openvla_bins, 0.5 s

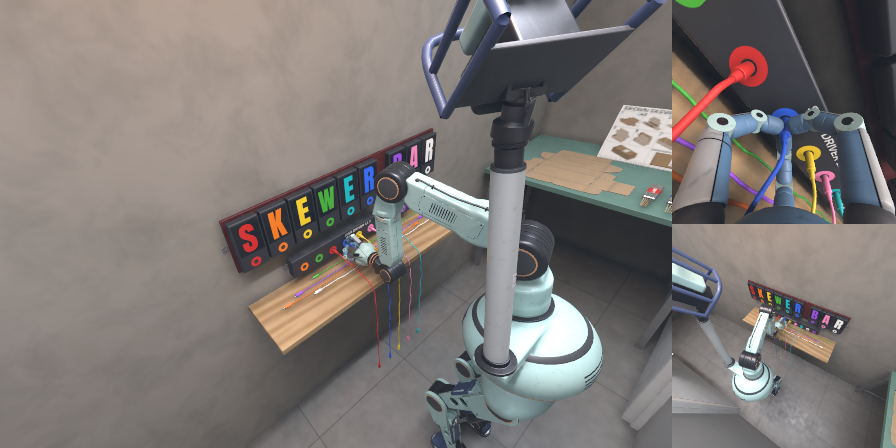R 47 80 1292, -62 -34 71, 60 -78 14, 7, tips 0 -9 131, 10 6 131, -11 6 132. Base. Camera 1661, -10 -82 -56

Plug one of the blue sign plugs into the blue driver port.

128 128 128 128 128 128 7 128 128 128 128 128 128 128 128 128 128 128 128
